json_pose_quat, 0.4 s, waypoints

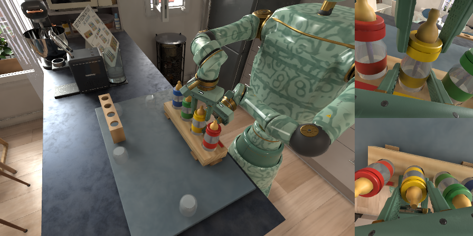R 522 7 141, 0 0 -100, 42 -91 0, 48. L 515 6 78, 94 9 -34, 10 -100 0, 50. Base. Camera 824 386 572, -35 -63 -69, -89 45 3
{"right": {"position": [0.522, 0.007, 0.141], "rotation": [0.002, 0.976, 0.217, -0.001], "gripper": 0.048}, "left": {"position": [0.515, 0.006, 0.078], "rotation": [0.026, -0.818, -0.041, -0.573], "gripper": 0.050}, "base": [0.000, 0.000, 0.000]}

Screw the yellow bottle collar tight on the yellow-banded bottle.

{"right": {"position": [0.520, 0.008, 0.140], "rotation": [0.000, 0.982, 0.190, -0.001], "gripper": 0.036}, "left": {"position": [0.516, 0.006, 0.078], "rotation": [0.027, -0.819, -0.041, -0.572], "gripper": 0.039}}
